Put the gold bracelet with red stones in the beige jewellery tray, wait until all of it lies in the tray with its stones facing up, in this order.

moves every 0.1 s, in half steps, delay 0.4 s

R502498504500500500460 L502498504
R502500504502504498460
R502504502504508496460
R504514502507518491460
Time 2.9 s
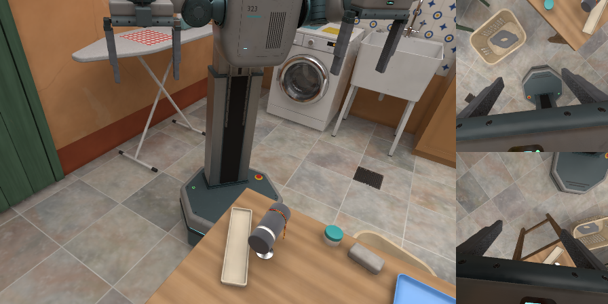C536 R461572426500600500595500531128e394498479 L591560433500600500405500469128e657504484

R508526501511530485460
R510538503516542477481
R512546501522552472500
R512550501524556470500
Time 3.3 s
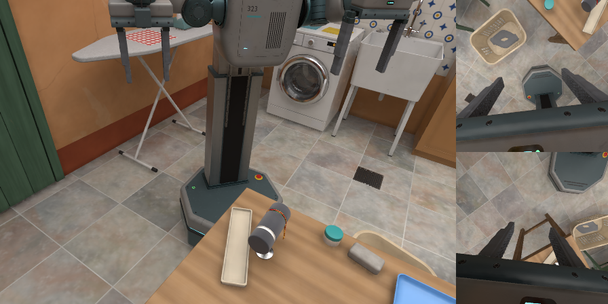C536 R461573426502600502596498529062e394499479 L591560433500600500405500469128e657504484

R514550501526558470500
R516550501524558468500
R516550499524560468500
R514548499522556470500
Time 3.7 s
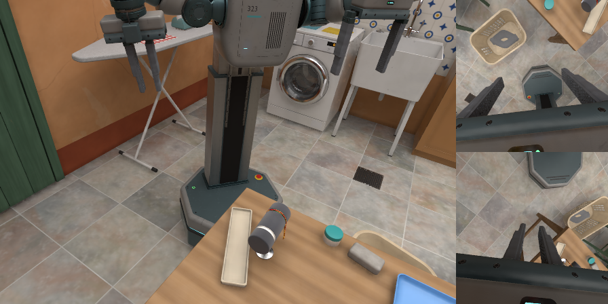C536 R463580426517598510599483502028e391506478 L591560433500600500405500469128e657504484

R514542499520548474500
R516538499518542479500e489678511
R520540496518542477500e501672516
R520548494522550474500e506652532 L502500502
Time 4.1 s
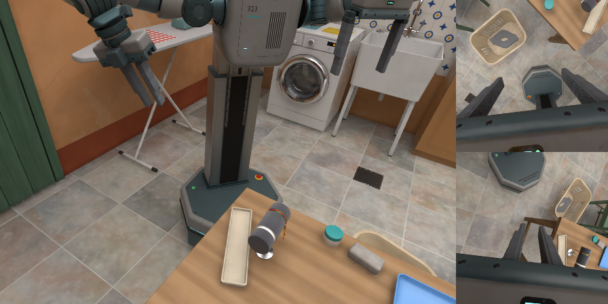C536 R465589425539591514588467465028e384523480 L591560433500600500405500469128e658504484

R525554490524556472500
R531556484524558470500 L500498504
R544554474524556470500
R557550461522556472500
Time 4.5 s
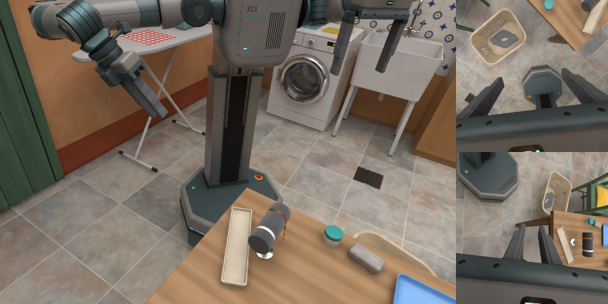C536 R468597423558581510565461435028e382562485 L591560433500600500405500469128e658504484

R574544446520552474500
R589540435518548475500
R599534426516544477500
R604532422514538479500
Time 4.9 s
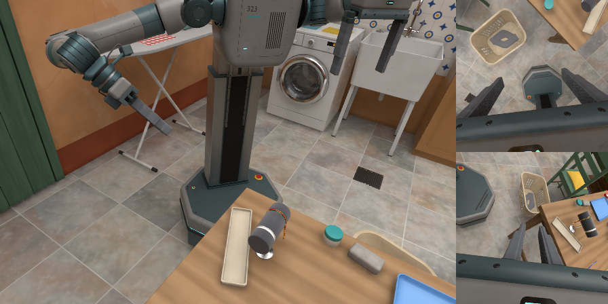C536 R474606420572569500536463414028e383578491 L591560433500600500405500469128e658504484

R606528420513534483500e567574439
R606524418511530485500
R606522418509530485500
R606522420509530485500
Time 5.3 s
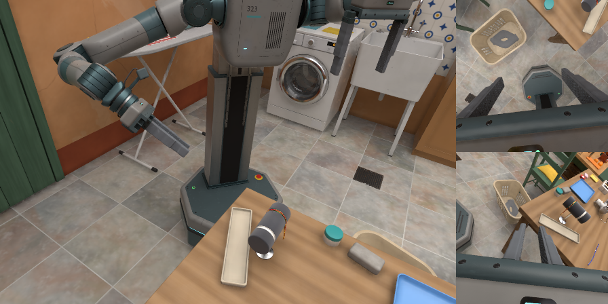C536 R489614408579559486505471404028e388587489 L591560433500600500405500469128e657504484

R602530424511532483500
R595536430513536481500
R582542439515540481500
R567546453514542479500
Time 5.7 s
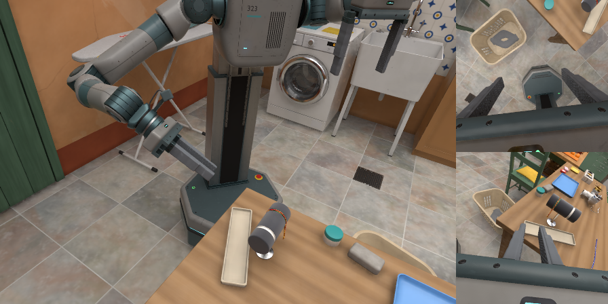C536 R507619394581553476485479403028e400600478 L591560433500600500405500469128e657504484

R550540466513538483500
R534530479509528487500
R519516488505518492500
hold
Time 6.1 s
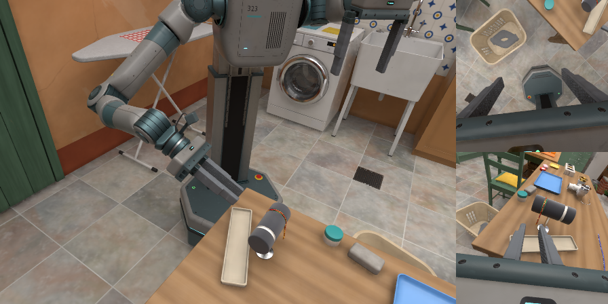C536 R523626381581546463463491408028e415612471 L591560433500600500405500469128e657504484

hold
hold
hold
hold
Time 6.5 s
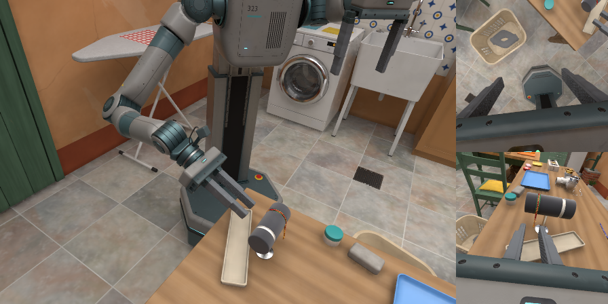C536 R528631377578542453449500414028e424622474 L591560433500600500405500469128e657504484

hold
R500496504
hold
hold
R502496504
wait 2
R502498502
R506502500
R511506493
R523512486
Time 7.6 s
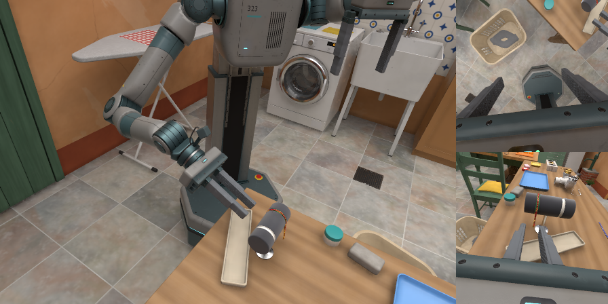C536 R528631378577542453448500415028e425622475 L591560433500600500405500469128e657504484

R532518477
R540524475
R540526475
R532520479
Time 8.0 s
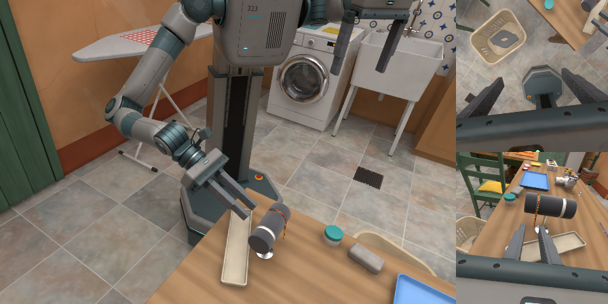C536 R529632377577542453448500415028e426623474 L591560433500600500405500469128e657504484

R521514486
R511504493
hold
hold
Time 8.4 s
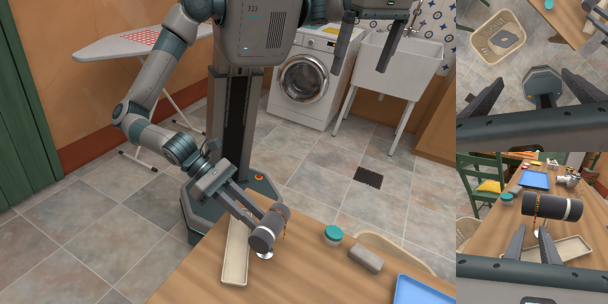C536 R536636372578542453448500415028e432625471 L591560433500600500405500469128e657504484

hold
R500498502500500500472
hold
hold
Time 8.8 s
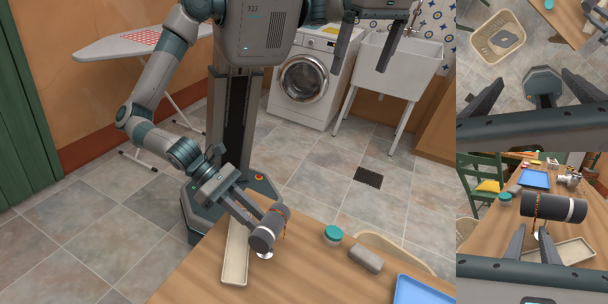C536 R538638370577542453448500415028e435626469 L591560433500600500405500469128e657504484

hold
hold
hold
R496494504500500502500
R492490507502500504500
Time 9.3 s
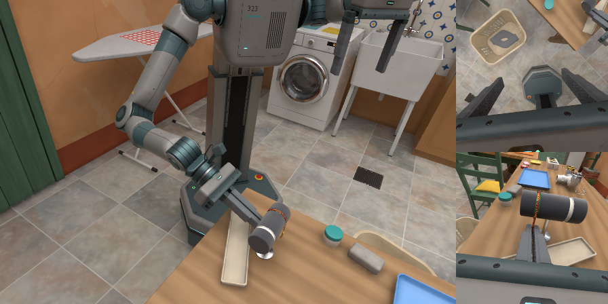C536 R538638370577542453448500415004e435626469 L591560433500600500405500469128e657504484

R487482511502502506500
R483474513505500508500
R479458516507500511500
R479442516509500517500
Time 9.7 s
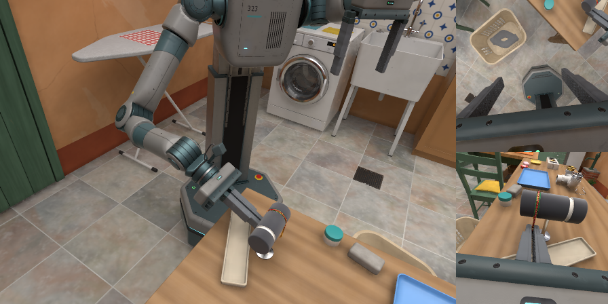C536 R538638370577542453448500415004e435626469 L591560433500600500405500469128e657504484

R483424513514500521500
R491412509514502523500
R504406500516504523500
R521406492516510523500e555444405
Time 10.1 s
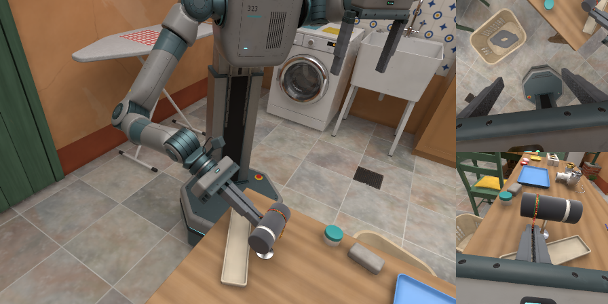C536 R535634372575547453447500415004e432623468 L591560433500600500405500469128e657504484

R539412483516516521500
R552420476516522519500
R561432465513530517500
R567444459511536515500
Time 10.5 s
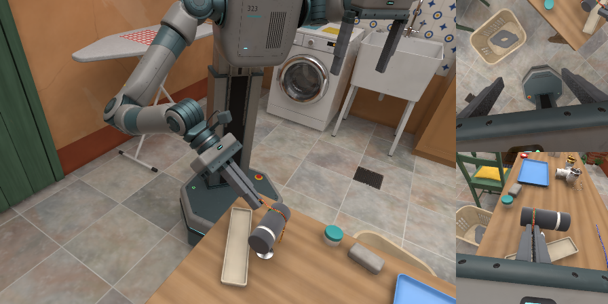C536 R533620373568559457446500416004e432614457 L591560433500600500405500469128e657504484

R560456451509542511500
R548466444507544510500
R523474438507544508500
R503482432504544506500
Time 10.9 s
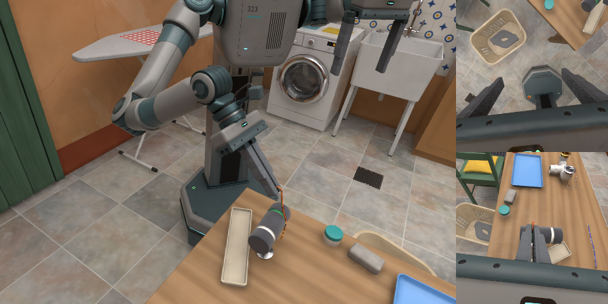C536 R541606369555571456437501423004e446605441 L591560433500600500405500469128e657504484

R478488423502546504500e540458473
R462496419502546502500e518454475
R443502418500546502500e496448476
R434508425500546500500e490454481
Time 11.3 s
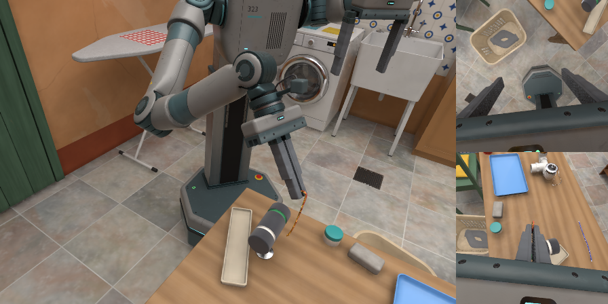C536 R549600359538577448419500441004e465598431 L591560433500600500405500469128e657504484

R425512438500546500500e481458485
R422516450500544500500e475458486
R419520462500542500500e469464490
R424522474500538500500e469468492
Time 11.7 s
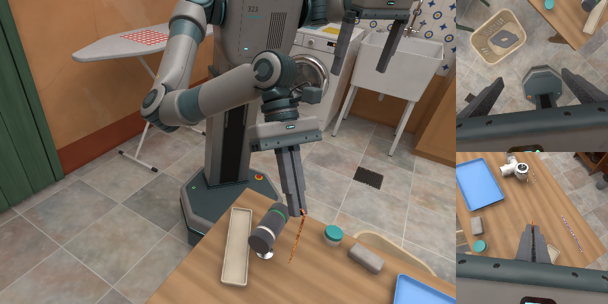C536 R544600345521579442406500465004e470590426 L591560433500600500405500469128e657504484

R433522487500532500500e472478496
R443520494500526500500e480488500
R460514499500518500500e490496501
R474508500500512500500
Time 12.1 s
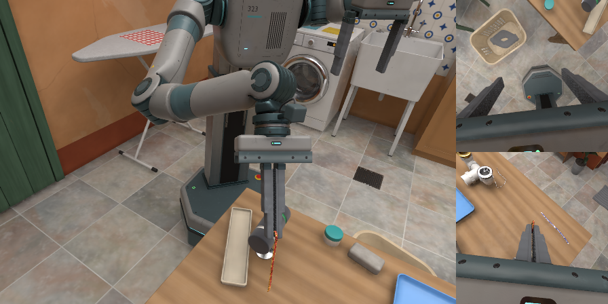C536 R531603335505579439400500492004e465582424 L591560433500600500405500469128e657504484

hold
R494500502
hold
hold
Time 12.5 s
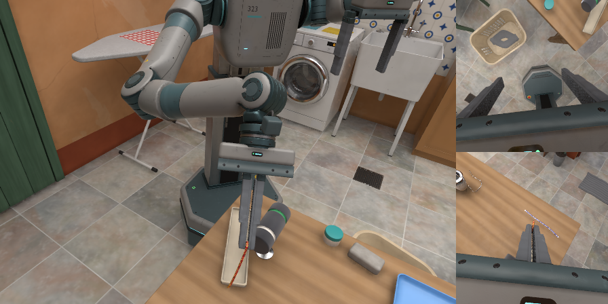C536 R520606333495579439400500509004e460580424 L591560433500600500405500469128e657504484

hold
R501500510502502500500
R503504518504502500500
R505510534510500499500e502494496
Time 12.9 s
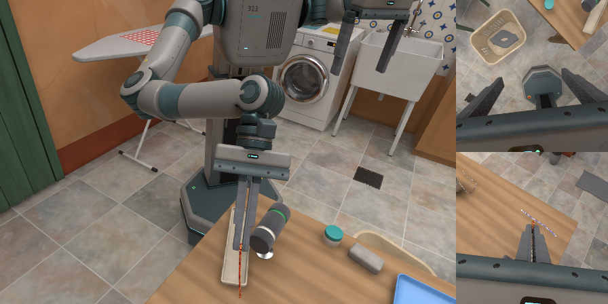C536 R519607332493579439401500512004e460580424 L591560433500600500405500469128e657504484

R508516548518500499500e492484497
R507524568526500498500e492490499
R511532583532500496500e498500500
R511542593534500495500
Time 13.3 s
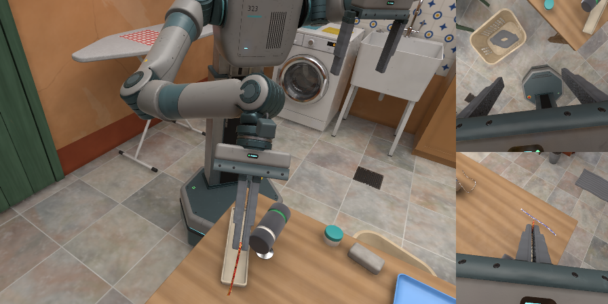C536 R519608334493579440401500512004e460580424 L591560433500600500405500469128e657504484

R509548596536500495500e496510504
R509556596536500497500e492506505
R509560594536500497500e496510504
R511566591536500497500
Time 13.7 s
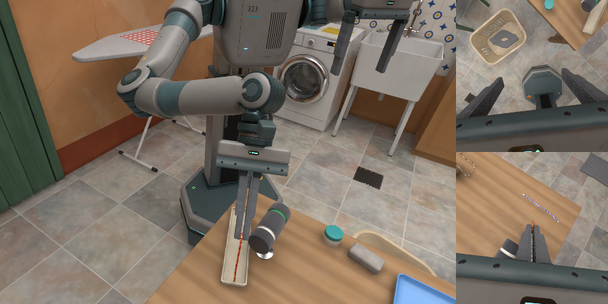C536 R520612344494587450401500512004e458579424 L591560433500600500405500469128e657504484

R511568587534500495500
R511570585532500496500e497522510
R511568585532500496500e493516509
R508564580530500496500
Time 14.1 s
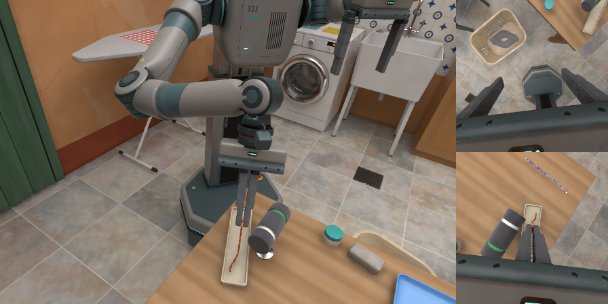C536 R522621360496595469401500512004e456581425 L591560433500600500405500469128e657504484

R508558572528500496500
R506548558522500498500
R506534546516500499500e504512504
R504522532510500499500e500498500
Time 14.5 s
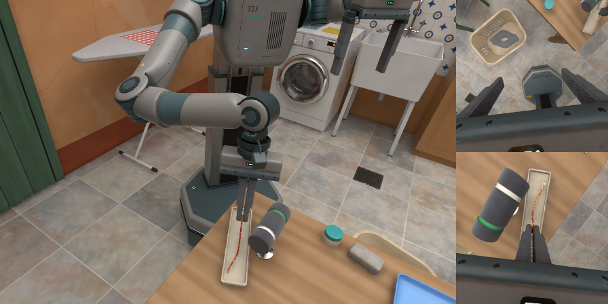C536 R524634374498599488401500512004e455585427 L591560433500600500405500469128e657504484

R501510518506500500500e498488496
R501504508e500490496
hold
hold
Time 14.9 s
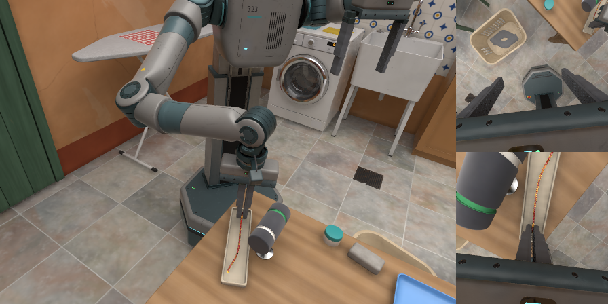C536 R525643385500600502401500512004e454589429 L591560433500600500405500469128e657504484

R500496502
hold
hold
hold
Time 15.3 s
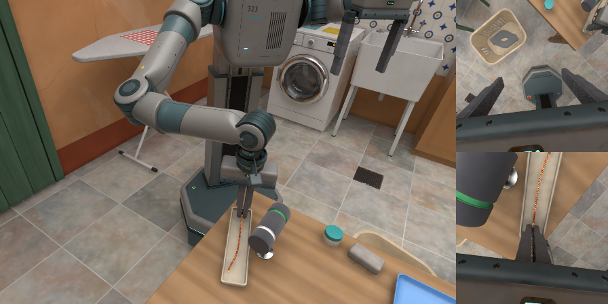C536 R525645387500600505401500512004e453587429 L591560433500600500405500469128e657504484

R500498502500500500512
hold
hold
hold
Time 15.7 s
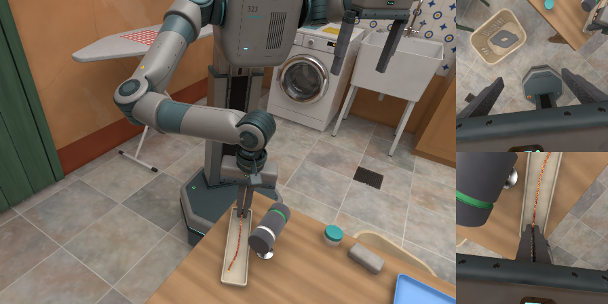C536 R525645387500600505401500512004e453587429 L591560433500600500405500469128e657504484

R500496502
R500492502
R500476502
R500454502
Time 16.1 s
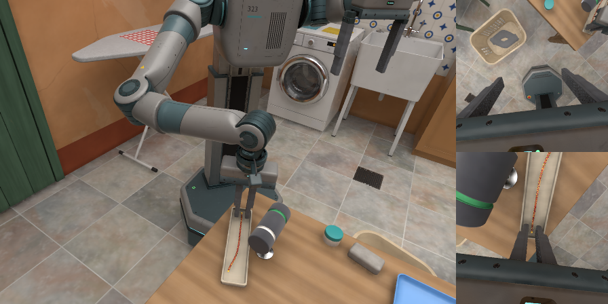C536 R525645387500600505401500512016e453587429 L591560433500600500405500469128e657504484

R500448502e497468488
R500464502e499472490
R500484504
hold
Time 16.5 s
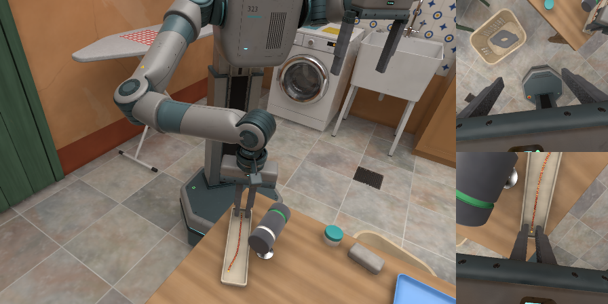C536 R525644387500600505401500512016e453587428 L591560433500600500405500469128e657504484

hold
hold
R500486498496500500540
R500468494490500501540
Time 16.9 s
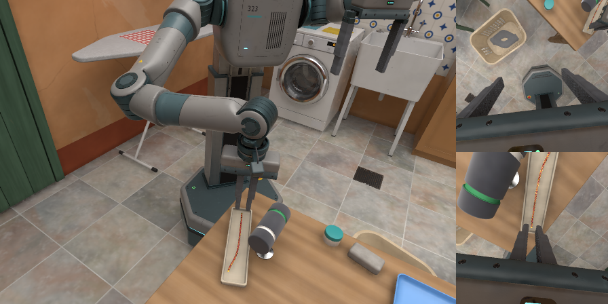C536 R525637387500600505401500512016e452582427 L591560433500600500405500469128e657504484

R497438486482500501540e489456487
R496414480476500502522e487440483
R496396474470500502500e484426481
R498396474470500504500e487422483
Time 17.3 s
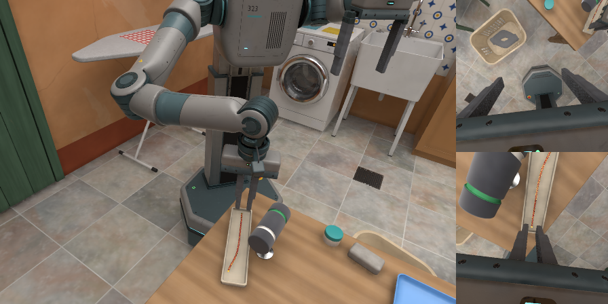C536 R525636387500600504401500512033e453582427 L591560433500600500405500469128e657504484

R498414478476500504500e495430484
R499440484484500503500
R499468492492500501500
R500484498
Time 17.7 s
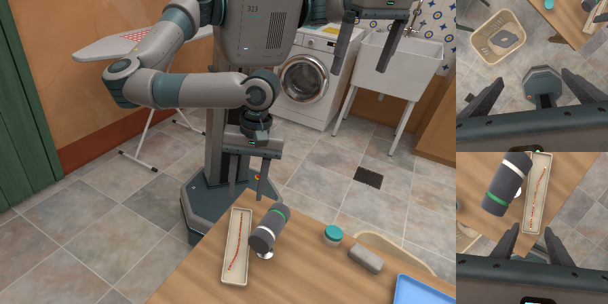C536 R525622383499599489401500512058e450573425 L591560433500600500405500469128e657504484

R500494502
hold
hold
hold
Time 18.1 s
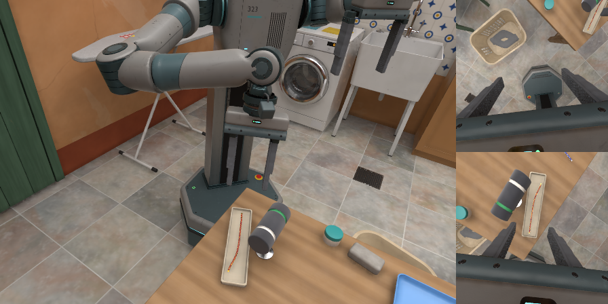C536 R524612380497598480401500512070e448564423 L591560433500600500405500469128e657504484

hold
hold
hold
hold
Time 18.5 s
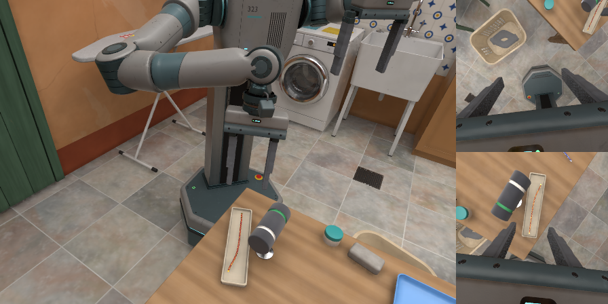C536 R524612380497598480401500512070e448564423 L591560433500600500405500469128e657504484

hold
hold
hold
hold
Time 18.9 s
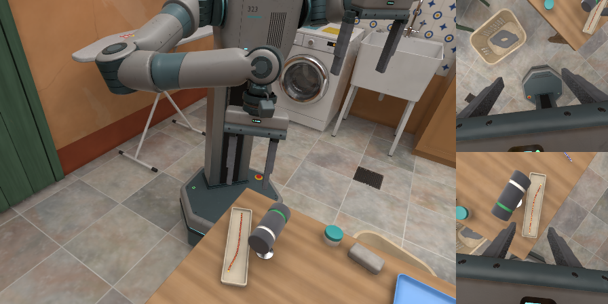C536 R524612380497598480401500512070e448564423 L591560433500600500405500469128e657504484

hold
hold
hold
hold
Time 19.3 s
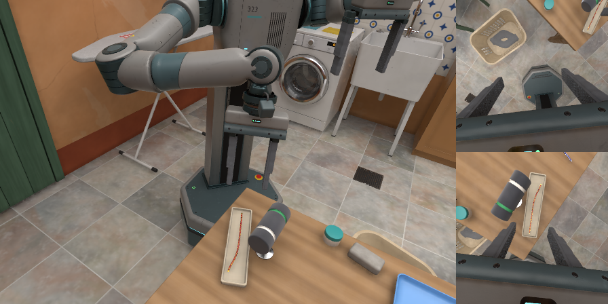C536 R524612380497598480401500512070e448564423 L591560433500600500405500469128e657504484

hold
hold
hold
hold
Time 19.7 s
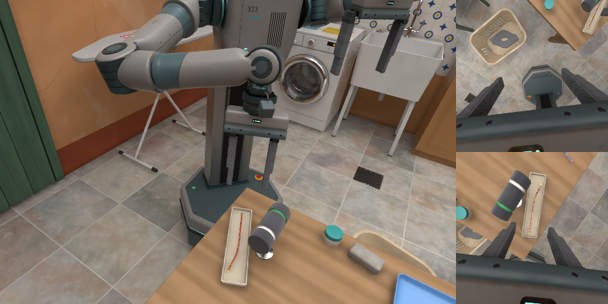C536 R524612380497598480401500512070e448564423 L591560433500600500405500469128e657504484

done
